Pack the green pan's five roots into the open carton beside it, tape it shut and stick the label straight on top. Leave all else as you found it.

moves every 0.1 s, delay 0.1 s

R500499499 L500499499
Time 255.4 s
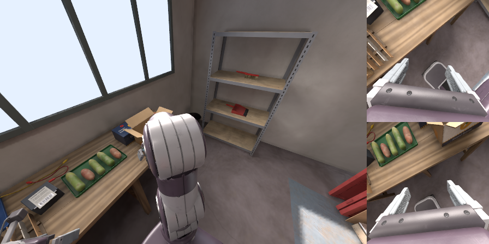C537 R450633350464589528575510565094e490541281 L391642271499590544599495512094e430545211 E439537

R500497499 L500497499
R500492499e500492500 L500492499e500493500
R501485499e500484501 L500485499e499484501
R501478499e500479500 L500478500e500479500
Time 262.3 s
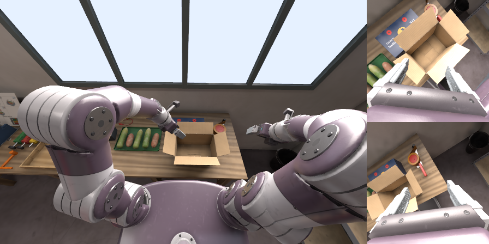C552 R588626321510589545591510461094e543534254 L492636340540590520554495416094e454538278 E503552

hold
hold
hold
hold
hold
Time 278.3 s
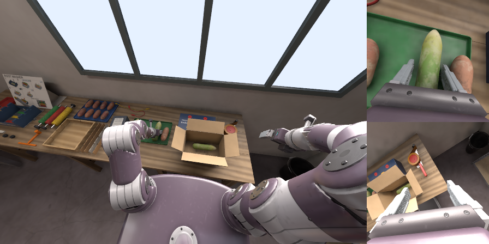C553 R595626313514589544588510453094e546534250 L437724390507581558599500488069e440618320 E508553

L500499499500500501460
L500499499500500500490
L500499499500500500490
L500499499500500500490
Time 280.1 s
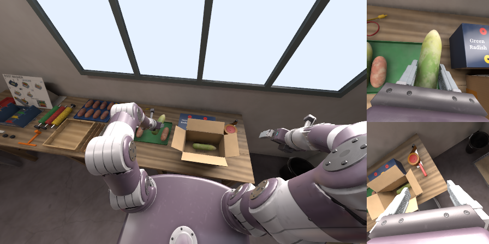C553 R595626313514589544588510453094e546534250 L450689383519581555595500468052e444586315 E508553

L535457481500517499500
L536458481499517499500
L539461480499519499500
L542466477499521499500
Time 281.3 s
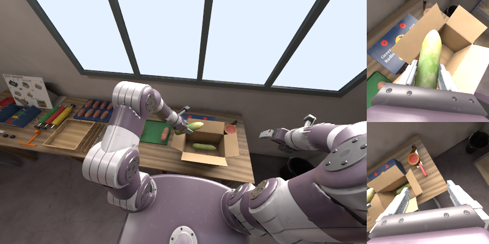C553 R595626313514589544588510453094e545534250 L506662353556582515530497405052e462558306 E508553

L549499470499525499500
L546499471499524498500
L537499476499520498500
L526499483500514499500
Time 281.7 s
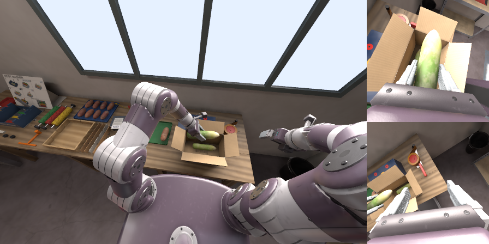C553 R595626313514589544588510453094e545534250 L526663341558581494496495400052e472560307 E508553

L513498490500507499500
hold
L499498498
hold
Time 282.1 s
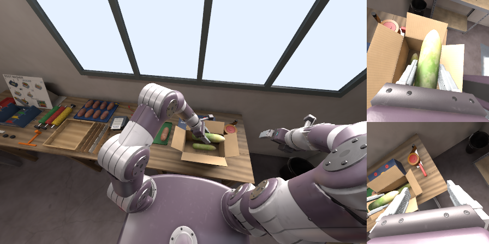C553 R595626313513589544588510453094e545534250 L531663338557581488487495401052e477562308 E508553

L499500499
L500510498500501501500
L500523496499501502500
L500537494498500503500
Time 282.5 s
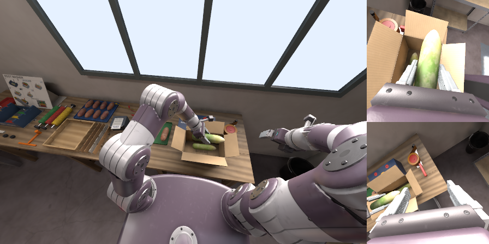C553 R595626313514589544588510453094e545534250 L532666337556582487486494401052e477563309 E508553

L499547493498500503500
L499553493499500503500
L499553494499500503500
L499554495
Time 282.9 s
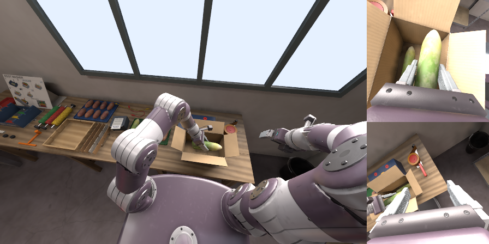C553 R595626313514589544588510453094e545534250 L532687335552584484486491401052e483576315 E508553

L498553497
L498551498
L498545499
L498534499
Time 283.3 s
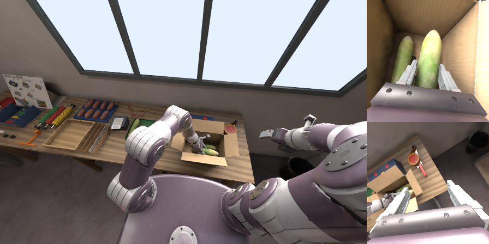C553 R595626313514589544588510453094e545534250 L532710334551584484486489402052e487596320 E508553

L498525499
L498518499
L499516499500500500511
L499509500
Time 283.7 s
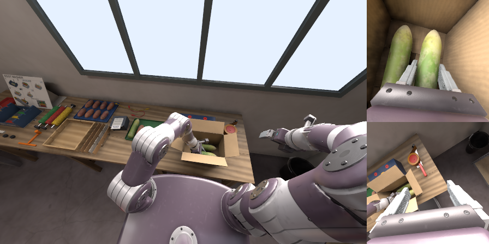C553 R595626313513589544588510453094e545534250 L532721334552584484486490401053e488607321 E508553

hold
hold
hold
hold
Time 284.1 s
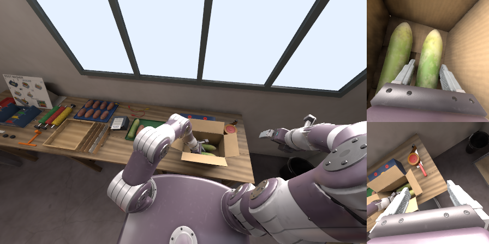C553 R595626313513589544588510453094e545534250 L532723334551584484486490402063e488610322 E508553

hold
hold
L499488499
L499475499
L500463501
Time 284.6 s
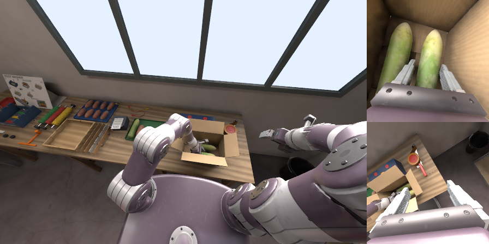C553 R595626313513589544588510453094e545534250 L532721334551584484486490402063e488608322 E508553

L500456502
L500449503
L499445504
L499443503
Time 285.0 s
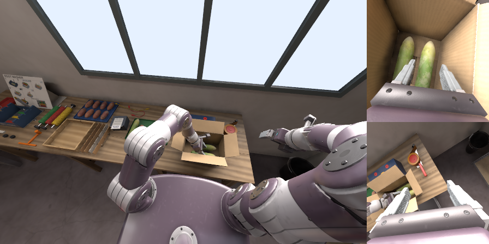C553 R595626313513589544588510453094e545534250 L532703335552584485486490401063e486592319 E508553

L498443503
L492446503500497500500
L482452505500494500500
L467465509500489500500
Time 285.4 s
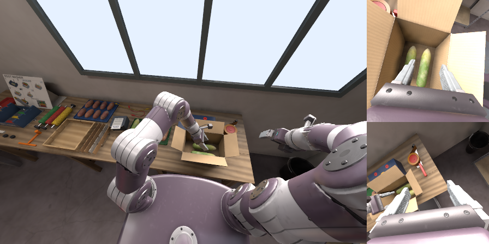C553 R595626313513589544588510453094e545534250 L531680337552584486488491401063e481572314 E508553

L453480514501484500503
L446488516501481501500
L445490516501481501500
L445491517502480501500
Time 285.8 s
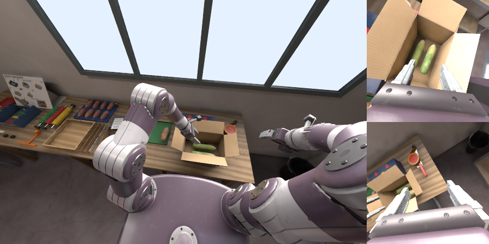C553 R595626313513589544588510453094e545534250 L513669342554584498510492401063e469562309 E508553

L445493516502480500504
L445495516502480500500
L444497517502480501500
L443501517501480501500
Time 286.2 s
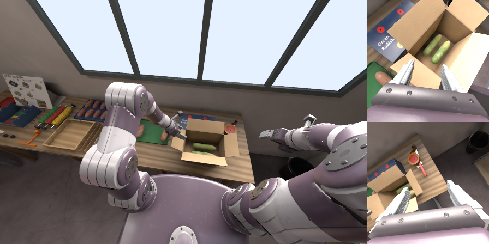C553 R595626313513589544588510453094e545534250 L491666349552584516537494407067e456558306 E508553

L443505517501481501500
L445512516502481501500
L446517516502481501503
L448522515502481501500
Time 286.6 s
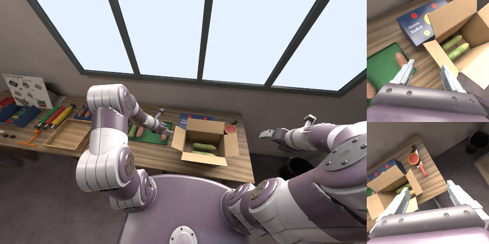C553 R595626313513589544588510453094e545534250 L467668357545583532562496421067e445560305 E508553

L448525514502481501500
L448527513502482501500
L449527514502482501500
L449528514502482501500
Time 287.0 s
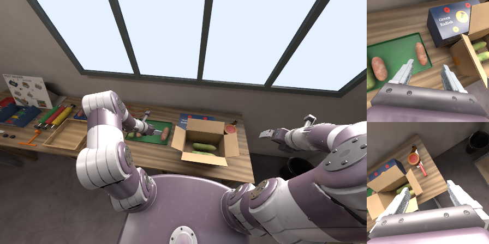C553 R595626313513589544588510453094e545534250 L445678363536582544580498440070e435569308 E508553

L449528513501482501500
L449528513501482501500
L449527513502482501500
L449527512502482501500
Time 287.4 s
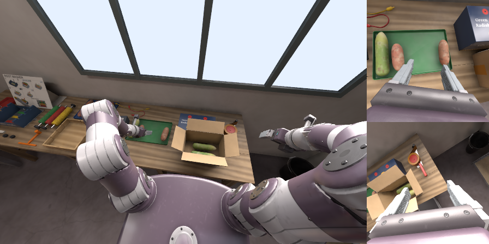C553 R595626313513589544588510453094e546534250 L424690369523582553592498462070e425581312 E508553

L452526511502483501500
L461521509502486501500
L471515507501489501500
L484507503
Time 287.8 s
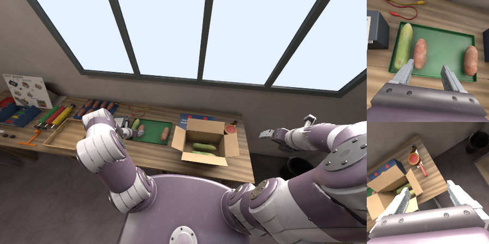C553 R595626313514589544588510453094e546534250 L405701374511580559599499484070e417594313 E508553

hold
L500499500
hold
L501501500
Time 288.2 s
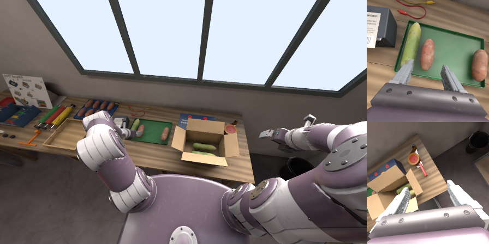C553 R595626313514589544588510453094e546534250 L401703375507580559599499489070e416596314 E508553

L501507505
L501514511500499500496
L501521516
L502524519
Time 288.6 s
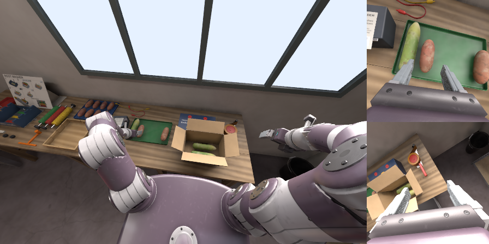C553 R595626313514589544588510453094e546534250 L401707377507580559599499489066e416600316 E508553

L502522517
L501518513501500501500
L502516512
L502515511
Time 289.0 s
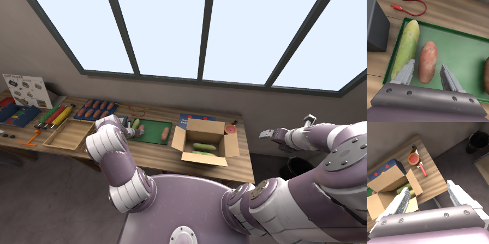C553 R595626313514589544588510453094e546534250 L402716384507580559599500489066e416610320 E508553

L501515511
L500514510500500500460
L500508506500500500460
L501502502500500500460
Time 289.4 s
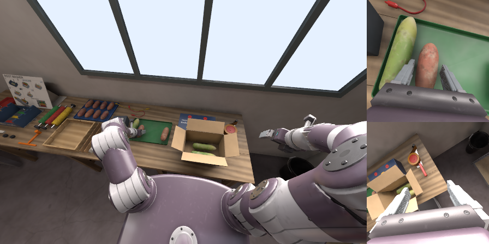C553 R595626313514589544588510453094e546534250 L402723389506580559599500489062e417618323 E508553

L501500499500500500490
L501500499500500500490
L501500499500500500490
hold
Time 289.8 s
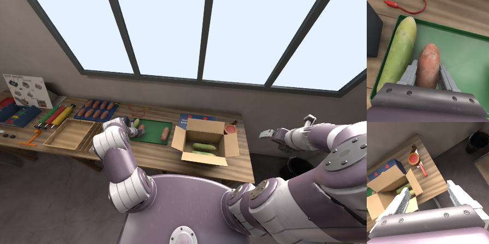C553 R595626313514589544588510453094e546534250 L402723390506580559599500489051e417618324 E508553

hold
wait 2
L501489499
L501476499
L500462500
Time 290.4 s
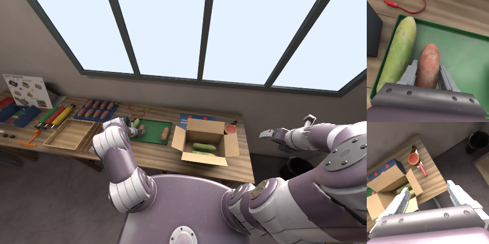C553 R595626313514589544588510453094e546534250 L403722390506580559599500489051e417617323 E508553

L504454498501501499500
L518452493501506499500
L532457489500511500500
L543462486500514500500
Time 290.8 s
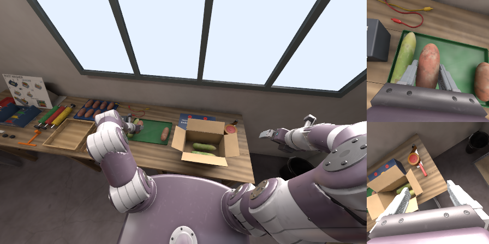C553 R595626313514589544588509453094e546534250 L406705389508580560599500486051e419601321 E508553

L548466484500516499500
L550467483500517499500
L550467482500517500500
L550467482500517499500
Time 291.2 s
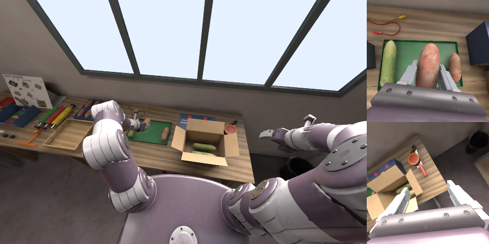C553 R595626313514589544588509453094e546534250 L424691383520580556594500466051e427585318 E508553

L550467482500517499500
Re500500499 L550468482500517499500e520469493
L549469482500517499500
L550469482499518499500
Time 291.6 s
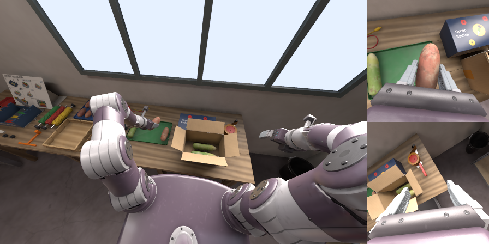C553 R595626313514589544588509453094e546534250 L445678376533580550583501445051e436572314 E508553

L550469482500518499500
L552472480500518499500
L553477479500518499500
L554484479500519500500
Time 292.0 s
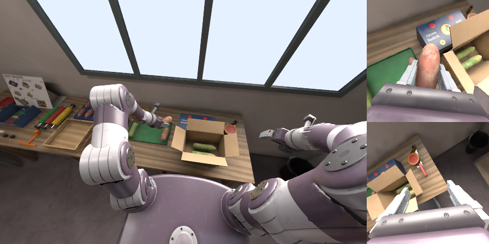C553 R595626313514589544588509453094e545534250 L466666369544580540567500426051e445561309 E508553

L555490479500520500500
L556494478500520499500
L556497477500519499500
L556498477500519499500
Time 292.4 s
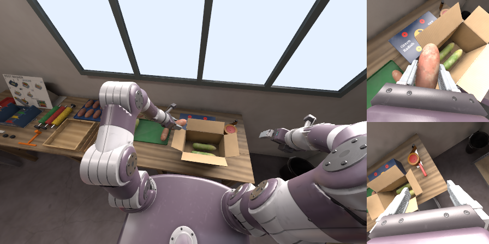C553 R595626313514589544588510453094e545534250 L489662361553581526544501410051e455558307 E508553

L556499477500520499500
L555499478500520499500
L554499478500520499500
L554499478500519499500
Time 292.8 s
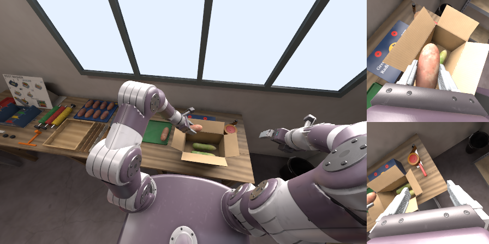C553 R595626313514589544588510453094e545534250 L513662352558581510517500401051e466559308 E508553

L551499478500518499500
L542499481500515499500
L530499486500511499500
L515498493500506499500
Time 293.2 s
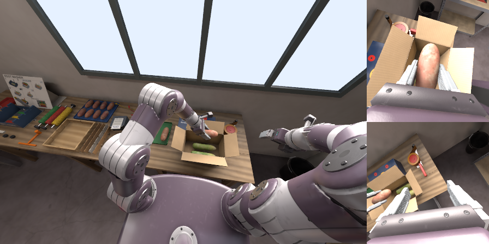C553 R595626313514589544588510453094e545534250 L534663343559581495492500400051e477562309 E508553

L504498497
hold
hold
L502510498
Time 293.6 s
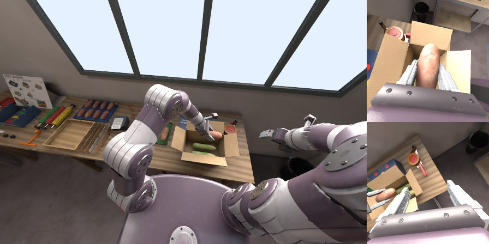C553 R595626313514589544588510453094e545534250 L538663342559580492486500401051e480563309 E508553

L507524498500500501500
L509540497500500502500
L510550498500500502500
L507555498501500501500
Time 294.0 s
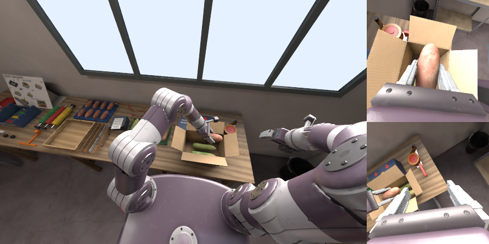C553 R595626313514589544588510453094e545534250 L541672341558581492486499401051e484570312 E508553

L504556498
L500554498501500500500
L498550498
L498539499
